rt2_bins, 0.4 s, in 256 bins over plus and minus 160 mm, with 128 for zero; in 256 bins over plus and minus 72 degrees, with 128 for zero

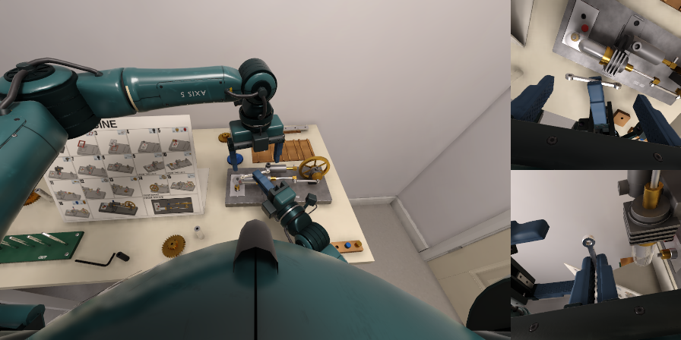R 437 -6 138, 81 58 7, 8 2 -100, 5. L 447 -1 187, -1 0 -100, 25 -97 0, 100. Base. Head 0 50. Camera 106 0 560, 64 0 -77, 0 -100 0

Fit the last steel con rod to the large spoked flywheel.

0 128 128 128 128 128 128 255 128 128 128 128 128 128 23 121 145 107 128 128
